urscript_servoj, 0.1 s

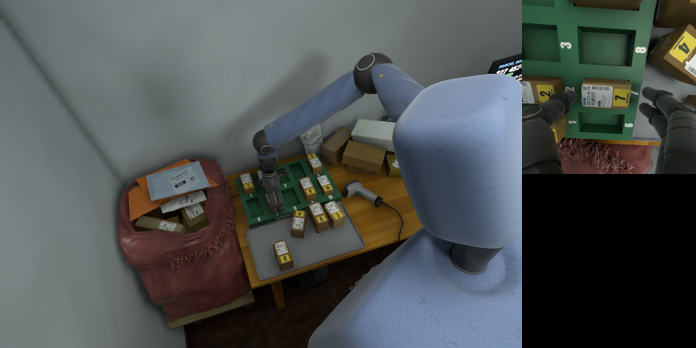R joints 87 19 -123 86 -56 -1 -8, 784 -77 836, 0 0 -100, -97 25 0, 110, tips 0 -67 177, 15 66 178, -15 66 178. Torso joints 876. Base. Camera 11 277 2034, 59 -24 -77, -50 -86 -11
servoj([1.5236, 0.3319, -2.1456, 1.5016, -0.9771, -0.0162, -0.1420])
rq_move(70)
set_thumb([0.000, -0.067, 0.177])
set_index([0.015, 0.066, 0.178])
set_middle([-0.015, 0.066, 0.178])
set_torso([0.876])
set_base([0.000, 0.000, 0.0000])

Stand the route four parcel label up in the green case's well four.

servoj([1.5629, 0.3800, -2.1129, 1.6110, -1.0238, -0.0372, -0.0169])
rq_move(69)
set_thumb([0.000, -0.068, 0.177])
set_base([0.000, 0.000, 0.0002])
